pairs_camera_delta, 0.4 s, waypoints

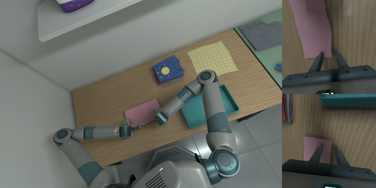R 143 165 1189, 10 9 99, 34 93 -12, 48. L -70 247 1203, 11 9 99, 34 93 -12, 48. Base. Camera 1207, -20 -36 -91

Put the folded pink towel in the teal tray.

R: position x=+1 y=+1 z=+6 rotation rx=-1.6 ry=+0.7 rz=+0.1 grip=-4 | L: position x=+2 y=+2 z=+6 rotation rx=-1.5 ry=+0.8 rz=+0.0 grip=-4 | base forward=+0 left=+0 turn_left=+0.0
